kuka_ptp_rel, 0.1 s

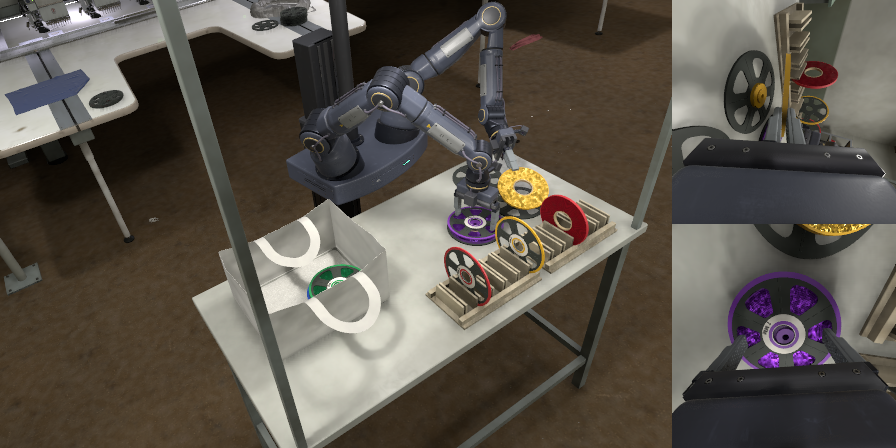R joints -21 58 -2 80 -22 51 -60, 530 -28 9, 0 0 -100, 100 8 0, 109. L joints 46 43 25 123 -59 -36 76, 512 192 63, 77 -53 -36, 30 -20 93, 6. Torso joints 521. Base. Camera 1232 -1085 1051, -62 47 -63, 67 73 -11

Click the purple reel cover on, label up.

R: PTP_REL {A1 0.07, A2 0.14, A3 -0.02, A4 0.01, A5 -0.03, A6 -0.11, A7 -0.01}
L: GRIP(6.6)
